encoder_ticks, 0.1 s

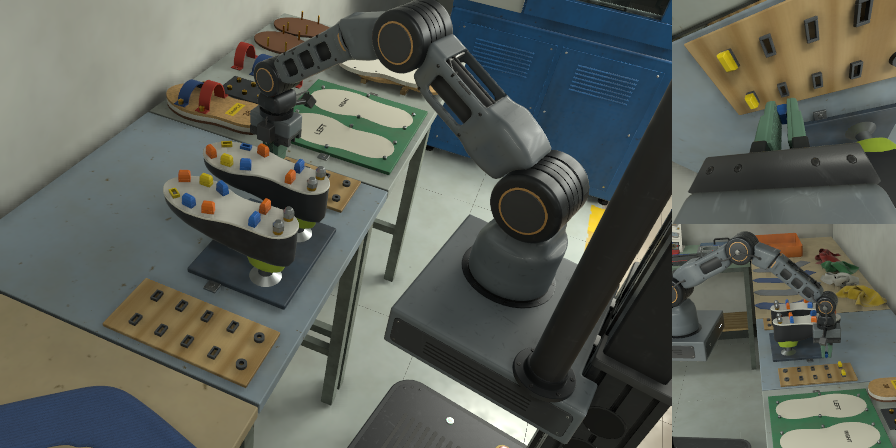R joints 7 54 75 0 51 -102, 612 -71 72, -1 0 -100, -100 -8 1, 11. Torso joints 546. Base. Camera -41 811 830, 36 -67 -65, -83 -55 10
2131,2663,2901,2045,2633,889,11,546,0,0,2048

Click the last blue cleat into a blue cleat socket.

2123,2596,2909,2047,2693,1098,0,546,0,0,2048
